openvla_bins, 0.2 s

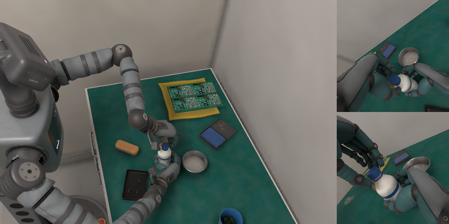R -17 176 1261, -30 -49 82, 95 -19 23, 42, tips 15 17 124, 21 73 125, 4 75 125, -13 76 121, -28 71 109. L -11 129 1194, -6 63 77, -91 29 -31, 41, tips 15 -19 124, 21 -75 126, 4 -74 125, -12 -75 122, -28 -77 109. Camera 1143, 7 -64 -77

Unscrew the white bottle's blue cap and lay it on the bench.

128 128 128 128 128 128 73 128 128 128 128 128 128 128 128 128 128 128 128 128 128 128 127 128 128 124 161 169 109 128 128 128 128 128 128 128 128 128 128 128 128 128 128 128
